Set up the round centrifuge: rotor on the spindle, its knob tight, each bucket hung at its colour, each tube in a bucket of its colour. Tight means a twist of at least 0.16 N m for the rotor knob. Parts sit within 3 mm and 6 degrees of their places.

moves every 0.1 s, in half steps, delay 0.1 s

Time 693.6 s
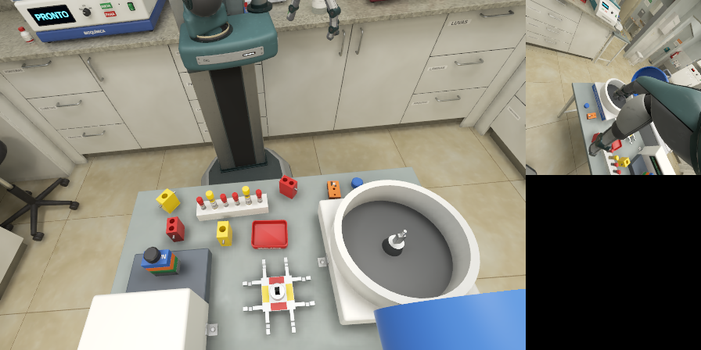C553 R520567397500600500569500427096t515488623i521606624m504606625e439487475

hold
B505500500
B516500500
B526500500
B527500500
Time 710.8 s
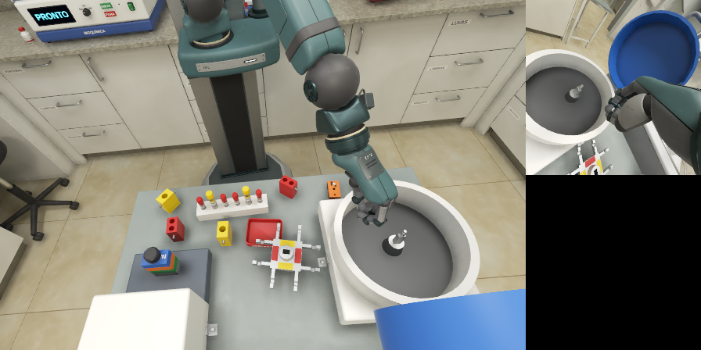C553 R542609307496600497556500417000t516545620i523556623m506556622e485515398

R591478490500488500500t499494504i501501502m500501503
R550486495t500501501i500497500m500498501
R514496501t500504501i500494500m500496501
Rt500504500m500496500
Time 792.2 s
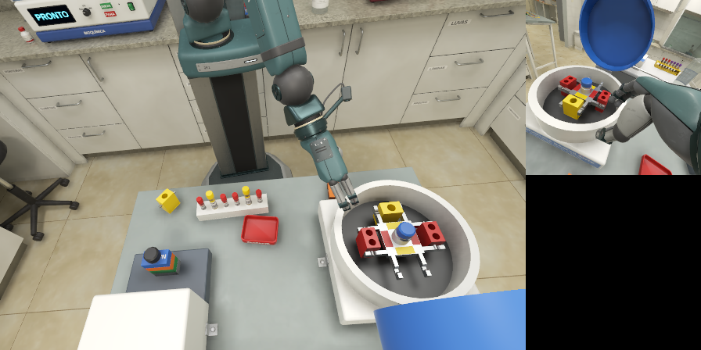C553 R528619327540592496503494400059t515510624i524583625m506584625e478505406

R378490521501508514500
R376494520501508514500
R376496520501508514500
R376500520503510515500
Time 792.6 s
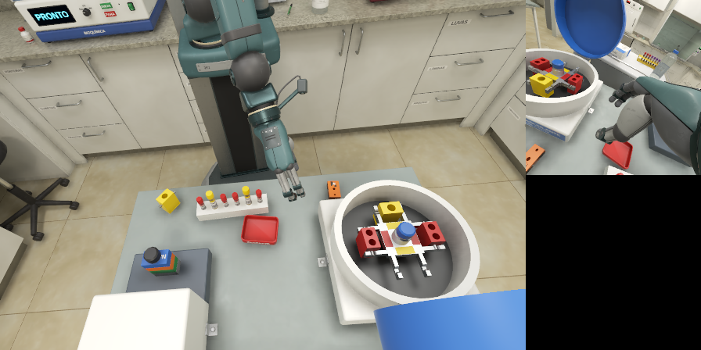C553 R502618332530595494498494400059t515510624i524584625m506584625e467498412

R376502520503510515500
R374506520503510515500
R374512520503512515500
R376518520506514513500
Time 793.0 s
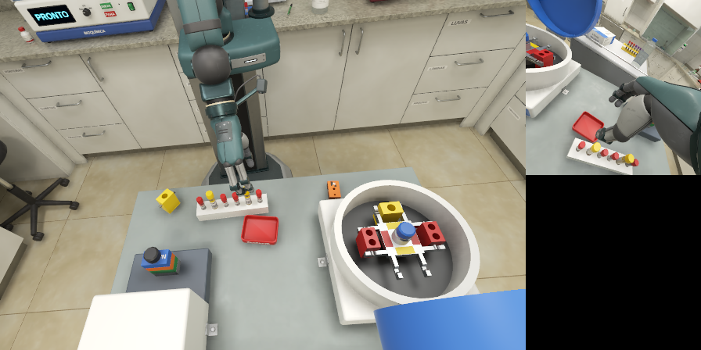C553 R476619337520598493490495401059t515510624i524584625m506584625e458495415

R379526519506516511500
R383530518504516509500
R396532516503516509500
R408534514503514507500
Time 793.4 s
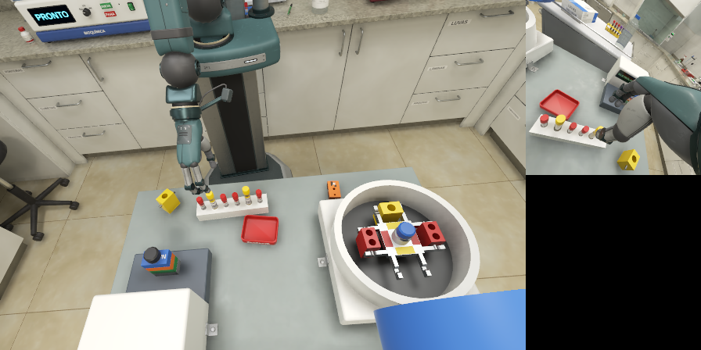C553 R453625341513599495478498402059t515510624i524584625m506584625e450496413

R414536513503514505500
R418540514503514505500
R420542514503514505500
R422544514503516505500
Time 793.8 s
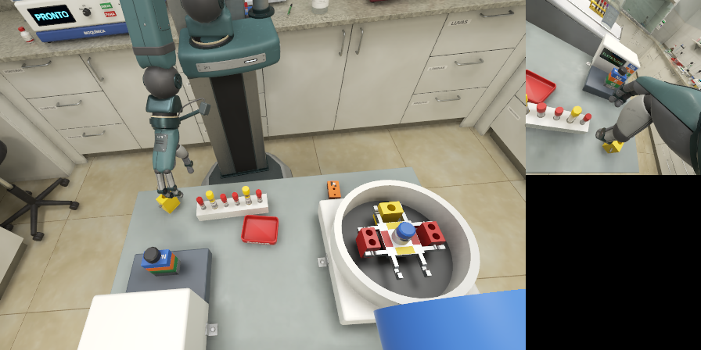C553 R436633344509600496468499405059t515510624i524584625m506584625e443500407

R425546513502516502500
R429546512502514502500
R439542511502512502500
R456530508500508502500
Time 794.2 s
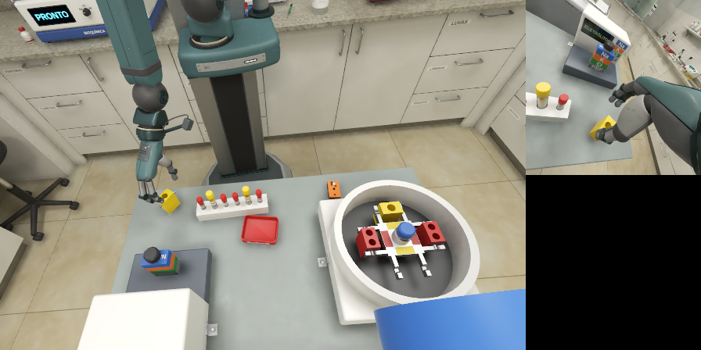C553 R421643346507600497458500409059t515510624i524584625m506584625e434507400

R475516506500504502500
R487506504
R494502501
hold
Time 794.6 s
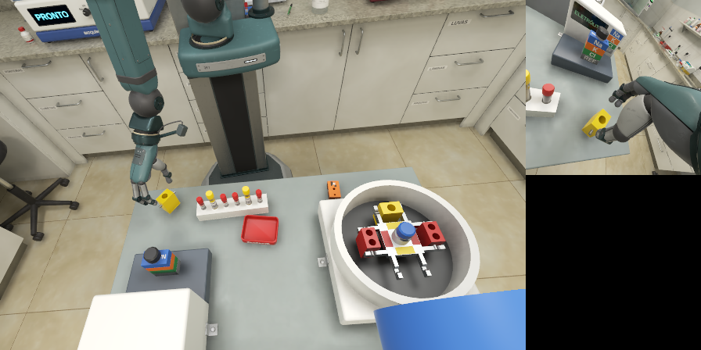C553 R418645347506600496456500410059t515510624i524584625m506584625e432509399

hold
R500516502500502500500
R497532504t500504500i500496500m500496500
R498534502t501505500i500498500m500498500
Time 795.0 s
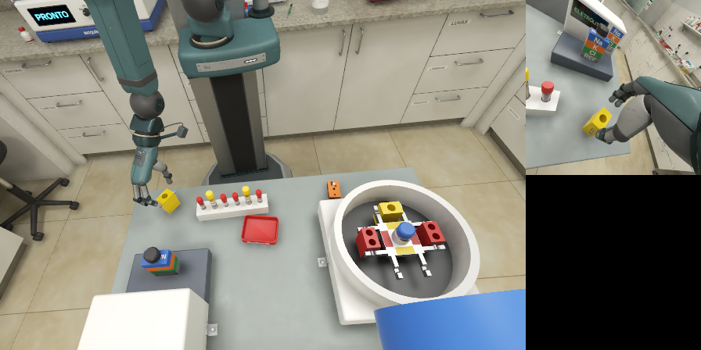C553 R417649347507600496456500410058t515510624i524583625m506583625e431511396

R498530502t500505500i500495500m500496500
R500518502t500504500i500495500m500495500
R500508500t500504500i500495500
Rt500504500i500495500m500495500
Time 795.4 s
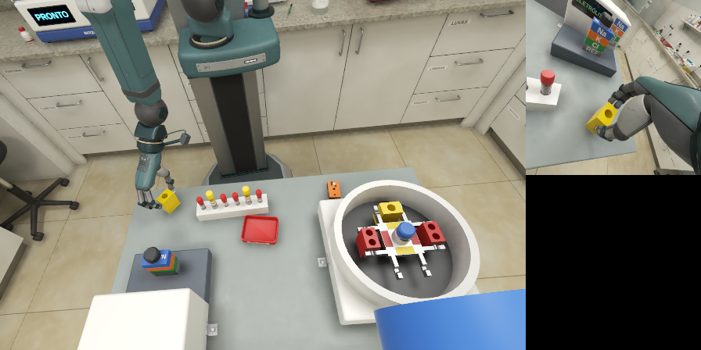C553 R417653347506600496456500410047t515516624i524577625m506578625e430515393

Rt500504500i500495500m500495500
Rt500499500i499500500
Ri500501500m500495500
Rm500495500
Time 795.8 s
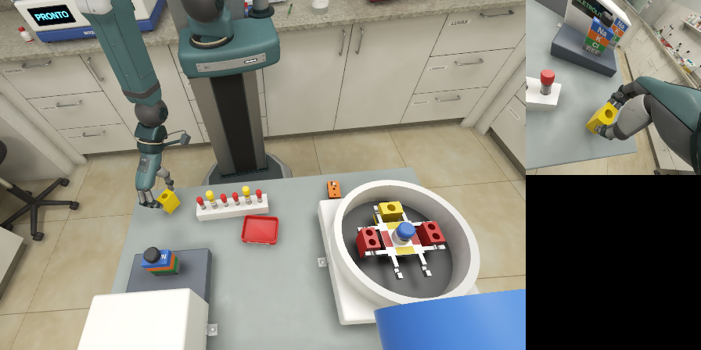C553 R417653347506600496456500410044t515516624i524576625m506573625e430515393

Rt500502500i500499500m501500500
Rt500507500i500497500m500500499
Rt500508499
Ri500497499m500498499
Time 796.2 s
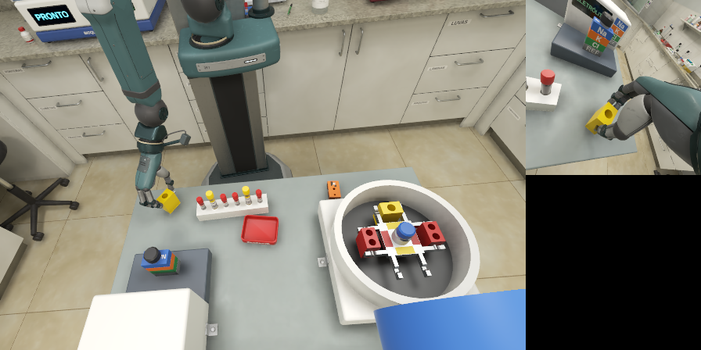C553 R417653347506600496456500410042t515518625i524575626m506573625e430515393

Ri500496499m500496499
hold
R500500500500502498500m500496500
R500500500499508496500m500497500
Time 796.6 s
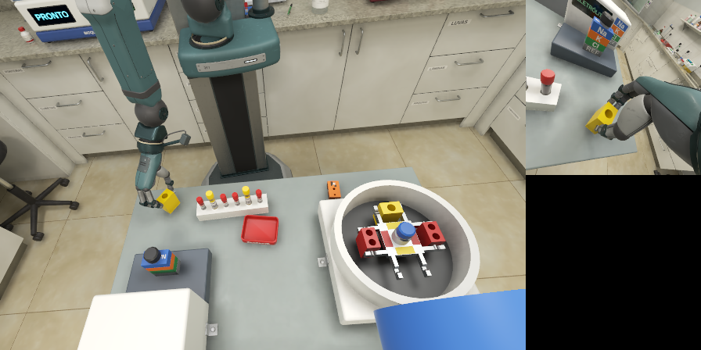C553 R417653347507600496455500411041t515518624i524574625m507573625e429515393

R498500502496514491500
R497502504489526484500
R497502506484536479500
R497504506480540474500
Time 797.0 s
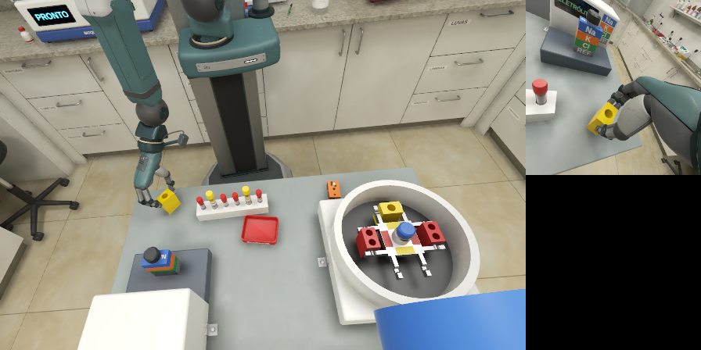C553 R417653348517598487439499421041t515518624i524574625m507573625e428516393

R497504506476542473500
R497504508472540475500
R497504508472536477500
R499506506477528482500
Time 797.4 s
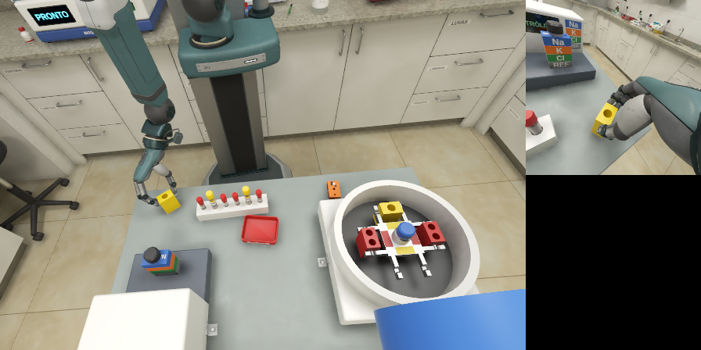C553 R417654348527588462418500442041t515518624i524574625m507573625e426521390

R499504504482518489500
R500502502489510494500
R500502500494504497500t502506500i499498500
R500500500
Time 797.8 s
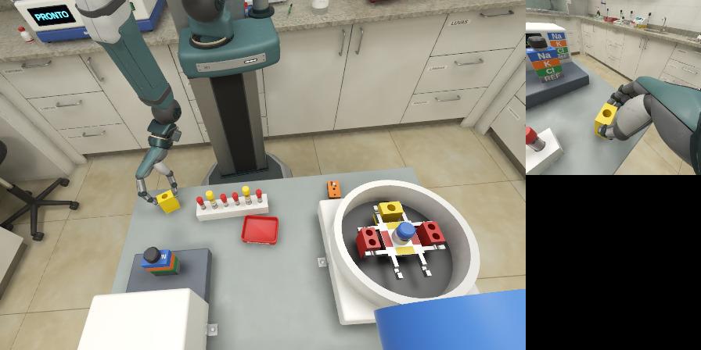C553 R417654348528583451413500450041t515518624i524574625m507573625e424524388

hold
hold
R500498500t500504499i500498500
Rt500501500i500499500m500499500
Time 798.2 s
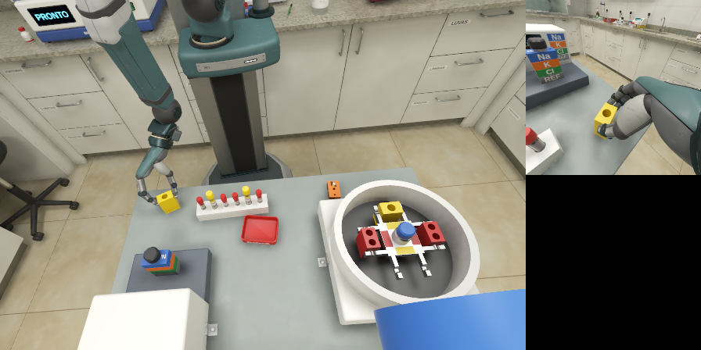C553 R417654348528583451413500450041t516518625i524574625m507573625e424524388

R500498500t500499500i500501500m500501500
Rt500497500i500503500m500503500
Rt500495500i500506500m500506500
Rt500492500i500509500m500511500
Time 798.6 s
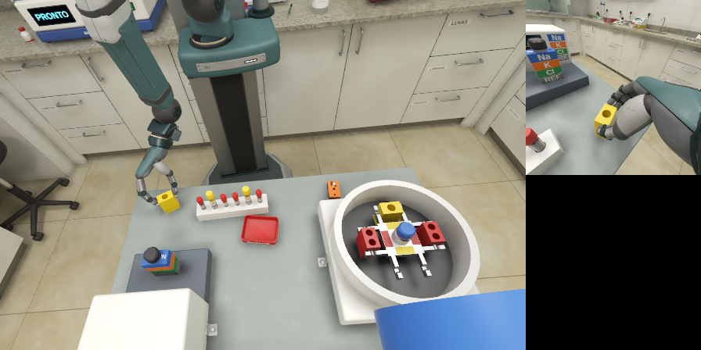C553 R417653348528583451413500450047t516515625i524577625m507576625e424524388

Rt500495500i500507500m500508500
Rt499497500
R500494500500498502500t499507500i500495500m500495500
R500480498503492509500t499506500i500495500m500495500
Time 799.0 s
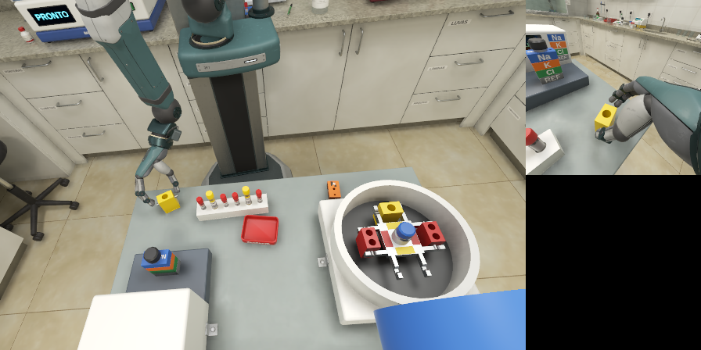C553 R417653348528583451414499449057t515511625i524583625m507583626e425523388

R502474498507482518500t500505500i500495500m500495500
R505482497513470529500t500504500i500495500m500496500
R505490495515462539500i500498500m500498500
R505494493515458541500t500501500i500498500m500498500
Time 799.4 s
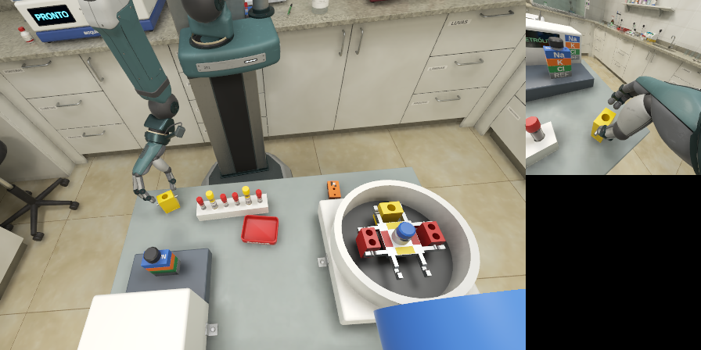C553 R417649348518591463428487432045t515517625i524576626m507577626e427518392

R507494495515458541500t500502500i500498500m500498500
R509494496515456543500i500499500m500499500
R509496496515456543500
R509496496515456543500
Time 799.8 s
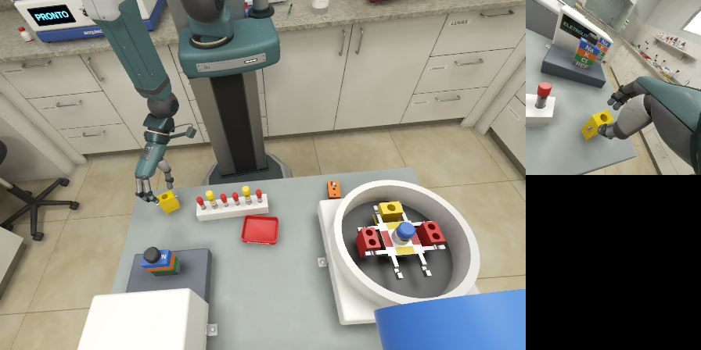C553 R418648347500597476455478413042t515518625i524575626m507575626e429516392

R509496496515458543500
R509496497515458541500
R509498497513458543500
R509498497513456543500
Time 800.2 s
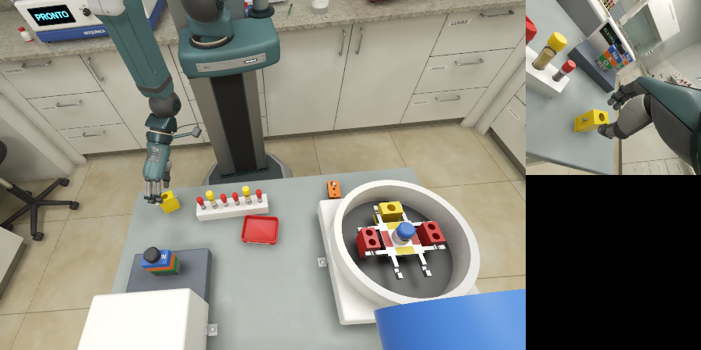C553 R418648347472594482497480402042t515519625i524575626m507575626e433515392

R508500499513456543500
R508498499511458543500
R506498499509462538500
R504500501507472530500
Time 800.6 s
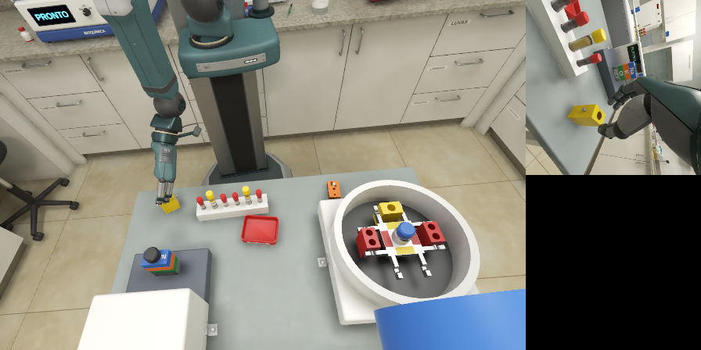C553 R419647346450583477532494405042t515519625i524575626m507575626e435515392

R504500503505482519500
R502500500504490509500
R500500500501496504500
hold
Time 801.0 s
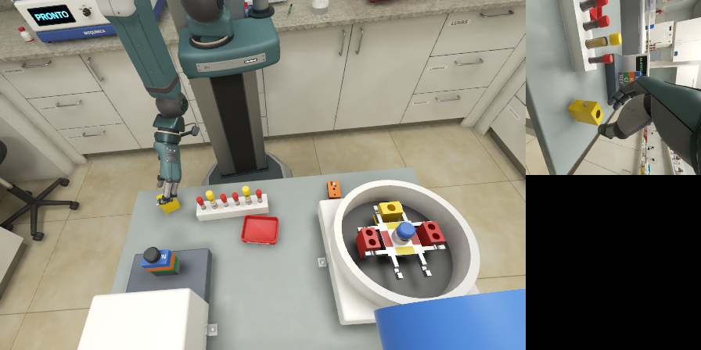C553 R419647346444579475541500409042t515519625i524575626m507575626e436515391

hold
hold
R500514502
R498530502502500500500i500499500m500499500
R498534500t500505499i500497499m500497499
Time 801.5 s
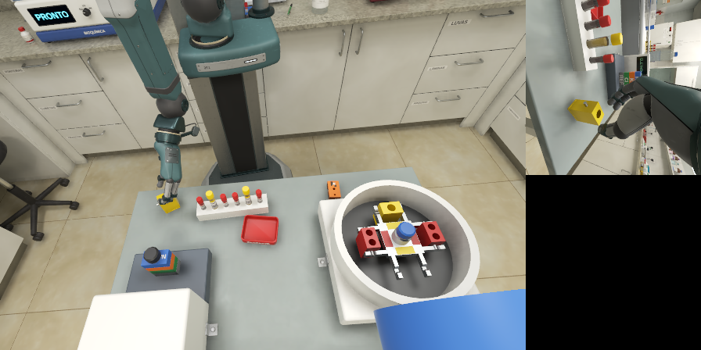C553 R419649347444579475541500409042t515519625i524575626m507575626e435518389

R500528500t500505500i500495500m500495500
R502518502t500505500i500495500m500495500
R500508500t500504500m500495500
Rt500504500i500495500m500495500
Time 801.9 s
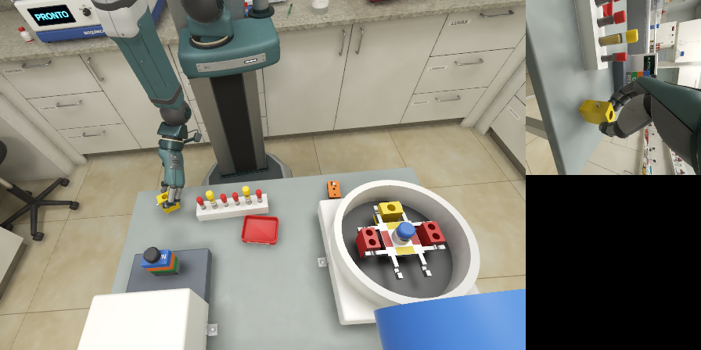C553 R419654347444579475541500409032t515524625i524570625m507570625e434522386

Rt500504500i500495500m500495500
Rt500504500i500495500m500495500
Rt500501500i500499500m500499500
Rt500505499i500499500m500498499
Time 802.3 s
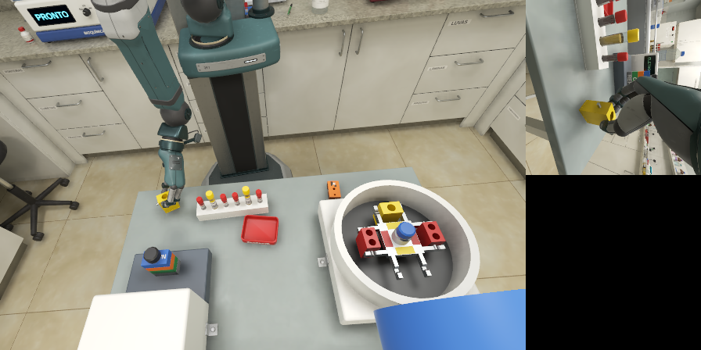C553 R419654347444579475541500409026t515525625i524566626m507566626e434522386

R500500500501506494500t500507498i500499499
R498500498504512487500t500508498i500497499m500496499
R496498497509520475500
R495498495512530468500t501506499
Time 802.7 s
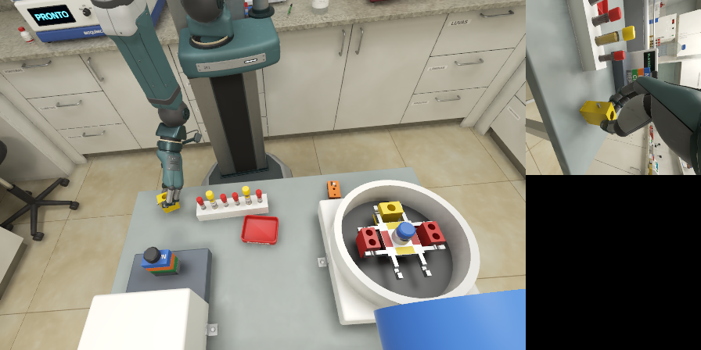C553 R419654347450585482533499405024t515527624i524566625m507566626e434520388

R495498495511536463500
R494498497507542463500
R494498497503544462500
R492500497500546464500
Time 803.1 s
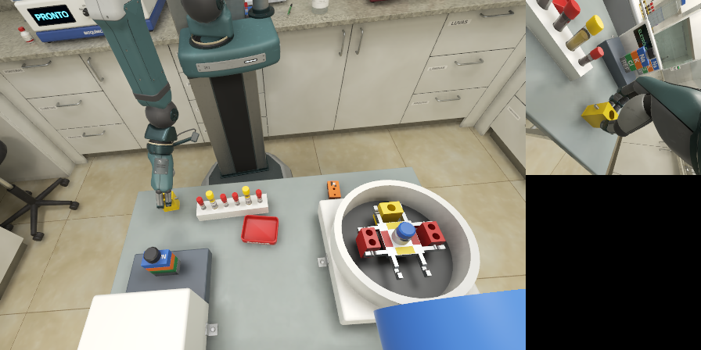C553 R418654347474596499503500400024t515527624i524566625m507566626e433516391

R492500499498546465500
R494500501496546467500
R494500501492546468500
R494502501489548470500
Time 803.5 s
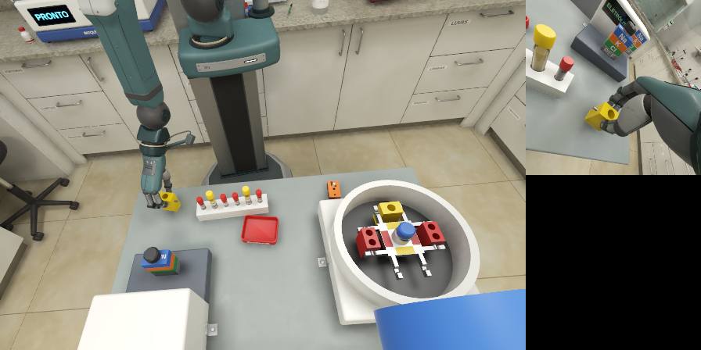C553 R418654347496600501472500404024t515527624i524566625m507566626e431515392

R493502503485548471500
R495502505483546471500
R495502505481544472500
R495504505478542474500
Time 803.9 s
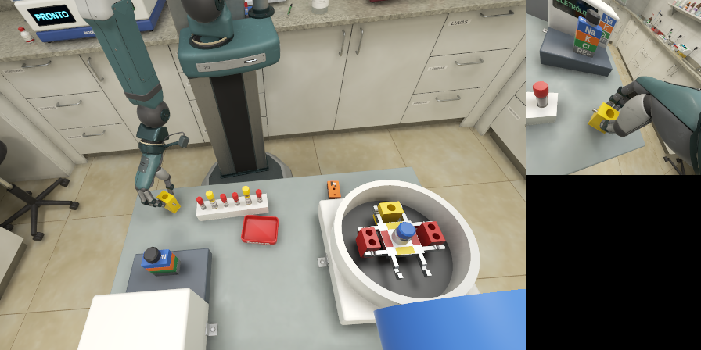C553 R418654347519597485437500422024t515527625i524566625m507566626e428517392

R497504506482534478500
R499502504486522485500
R500500502491512492500
hold
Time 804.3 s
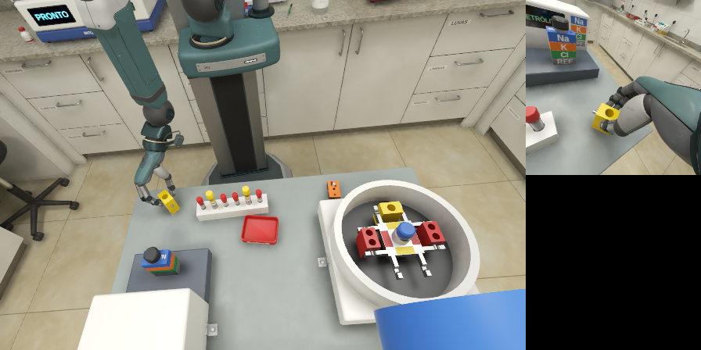C553 R418654347526592470424500435025t515526625i524566625m507566626e427519390

R500498500498502500500
hold
hold
R500500500
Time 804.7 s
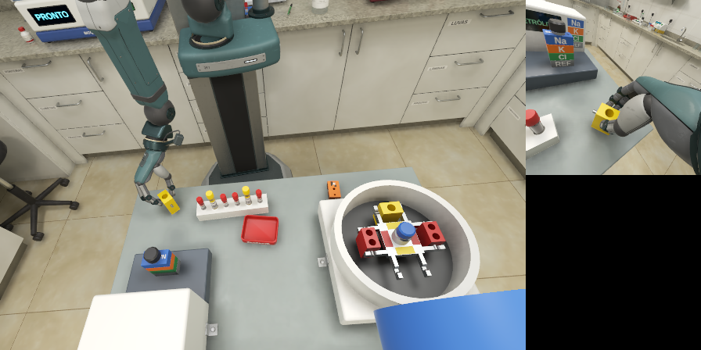C553 R418654347526592469423500436025t516526625i524566625m507566626e427520390

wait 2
R507474497500498500500t501510498i499495499m499495498
R518446491500496500500t502513497i499494499m499493498
R539424485502490500500
R557410476502484500500t501513497
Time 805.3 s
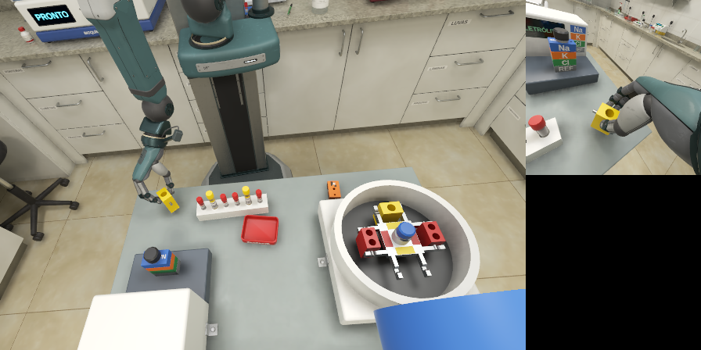C553 R420647346527592470425500434024t516527625i524565625m506565626e432511397

R568402472502482498500i499494498m500494497
R572400470500482498500
R575402467500480498500
R579406466502480500500
